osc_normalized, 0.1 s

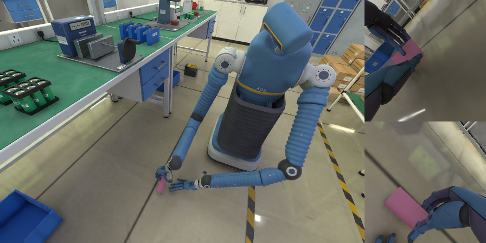R 606 -434 66, 0 15 -99, 4 -99 -15, 45, tips 15 11 144, 23 72 142, 6 71 142, -10 72 137. L 579 -266 -18, 2 -10 -99, -26 96 -10, 31, tips 62 -120 83, 27 -161 111, 4 -172 117, -18 -162 112. Camera 1154 -184 1181, -72 -21 -67, -35 93 8

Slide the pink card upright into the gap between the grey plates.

[-0.004, -0.004, -0.001, -0.005, -0.005, 0.000, 0.32, 0.000, 0.000, 0.000, 0.000, -0.007, 0.000, 0.000, -0.011, 0.000, 0.000, 0.000, 0.000, 0.000, 0.000, 0.000, 0.000, 0.000, 0.000, 0.47, 0.000, 0.000, 0.000, 0.000, 0.000, 0.000, 0.000, 0.000, 0.000, 0.000, 0.000, 0.000]
